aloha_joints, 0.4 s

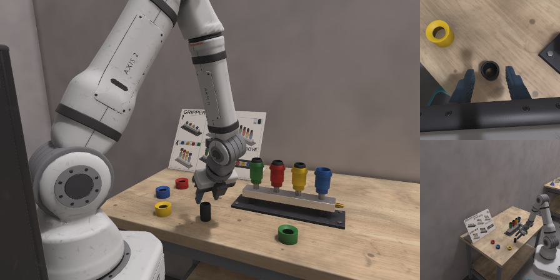R joints 47 27 139 84 35 23, 405 -186 80, 51 29 -81, 50 -87 1, 46. Torso joints 522. Camera -354 -274 432, 97 10 -23, 10 -100 -2
[0.826, 0.474, 2.428, 1.466, 0.612, 0.402, 0.42, 0.522]

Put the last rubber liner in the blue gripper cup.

[0.783, 0.524, 2.416, 1.562, 0.601, 0.336, 0.42, 0.522]
